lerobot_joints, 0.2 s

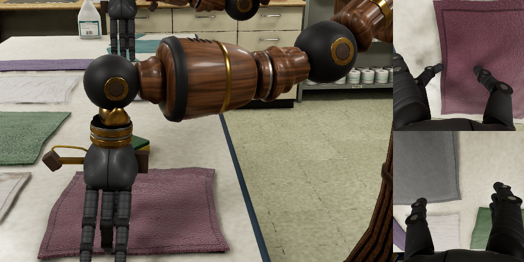R joints 53 0 61 0 -114 -90, 698 -237 154, 0 0 -100, 0 100 0, 126, tips 0 -75 145, 23 74 147, 0 74 147, -23 74 147. L joints 48 20 43 13 -88 74, 688 459 21, 7 3 -100, -3 -100 -3, 60, tips 0 40 145, 23 -102 130, 0 -37 146, -23 -102 130. Torso joints 836. Camera 606 1095 433, -7 -93 -37, -100 8 -1
{"right_j1.pos": 52.8, "right_j2.pos": 0.0, "right_j3.pos": 61.4, "right_j4.pos": 0.0, "right_j5.pos": -114.2, "right_j6.pos": -90.0, "right_grip.pos": 100, "right_thumb_x.pos": 0.0, "right_thumb_y.pos": -75.3, "right_thumb_z.pos": 145.1, "right_index_x.pos": 23.0, "right_index_y.pos": 73.6, "right_index_z.pos": 146.7, "right_middle_x.pos": 0.0, "right_middle_y.pos": 73.6, "right_middle_z.pos": 146.7, "right_ring_x.pos": -23.0, "right_ring_y.pos": 73.6, "right_ring_z.pos": 146.7, "left_j1.pos": 48.2, "left_j2.pos": 20.0, "left_j3.pos": 42.9, "left_j4.pos": 12.7, "left_j5.pos": -88.4, "left_j6.pos": 73.7, "left_grip.pos": 47, "left_thumb_x.pos": 0.0, "left_thumb_y.pos": 40.0, "left_thumb_z.pos": 144.8, "left_index_x.pos": 23.0, "left_index_y.pos": -101.6, "left_index_z.pos": 130.2, "left_middle_x.pos": 0.0, "left_middle_y.pos": -37.3, "left_middle_z.pos": 146.5, "left_ring_x.pos": -23.0, "left_ring_y.pos": -101.6, "left_ring_z.pos": 130.2, "t1.pos": 835.6}

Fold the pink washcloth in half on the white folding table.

{"right_j1.pos": 53.0, "right_j2.pos": -0.1, "right_j3.pos": 61.1, "right_j4.pos": -0.1, "right_j5.pos": -114.1, "right_j6.pos": -90.0, "right_grip.pos": 100, "right_thumb_x.pos": 0.0, "right_thumb_y.pos": -75.3, "right_thumb_z.pos": 145.1, "right_index_x.pos": 23.0, "right_index_y.pos": 73.6, "right_index_z.pos": 146.8, "right_middle_x.pos": 0.0, "right_middle_y.pos": 73.6, "right_middle_z.pos": 146.7, "right_ring_x.pos": -23.0, "right_ring_y.pos": 73.6, "right_ring_z.pos": 146.8, "left_j1.pos": 48.0, "left_j2.pos": 19.6, "left_j3.pos": 42.8, "left_j4.pos": 12.1, "left_j5.pos": -88.2, "left_j6.pos": 74.0, "left_grip.pos": 41, "left_thumb_x.pos": 0.0, "left_thumb_y.pos": 36.0, "left_thumb_z.pos": 144.9, "left_index_x.pos": 23.0, "left_index_y.pos": -102.8, "left_index_z.pos": 129.3, "left_middle_x.pos": 0.0, "left_middle_y.pos": -32.5, "left_middle_z.pos": 146.4, "left_ring_x.pos": -23.0, "left_ring_y.pos": -102.8, "left_ring_z.pos": 129.3, "t1.pos": 835.3}
